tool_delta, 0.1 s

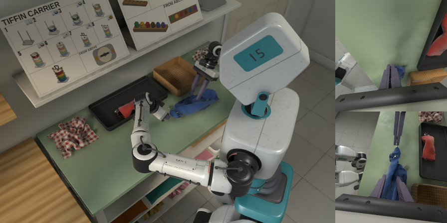R 146 1053 1075, -34 89 -30, -65 0 76, 38. L 1 1085 956, 38 84 40, -67 -4 74, 3. Base. Camera 1942, 0 74 67, 100 0 0

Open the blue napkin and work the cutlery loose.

R497499496500503500500 L496501488500508500497 B500500500
